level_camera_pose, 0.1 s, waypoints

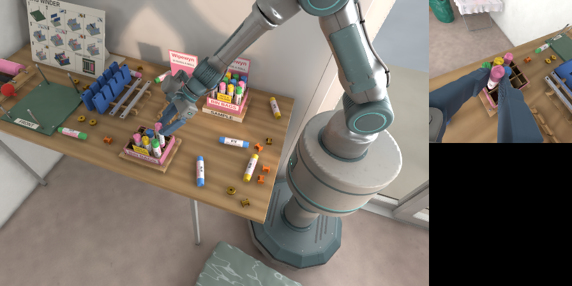R -171 684 572, -66 69 -30, -43 -2 90, 22. Base. Camera 827, 2 80 59, 100 -2 0
R457671393434569470457498590022 B500500500

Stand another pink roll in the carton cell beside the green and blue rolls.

R457679393434569471458498591020
